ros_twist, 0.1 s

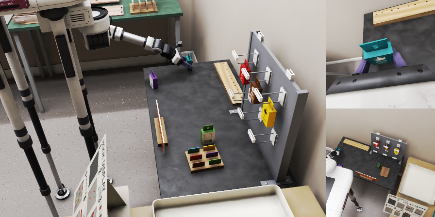R 741 248 760, 78 -7 -62, -9 -100 0, 56. Base. Camera 211 -1351 1769, 17 76 -62, 97 -26 -5

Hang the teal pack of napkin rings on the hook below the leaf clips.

twist: {linear: {x: -0.015, y: -0.059, z: 0.098}, angular: {x: -0.10, y: 0.17, z: -0.09}}
gripper: {position: 0.052}
cmd_vel: {linear: {x: 0.000, y: 0.000}, angular: {z: 0.00}}
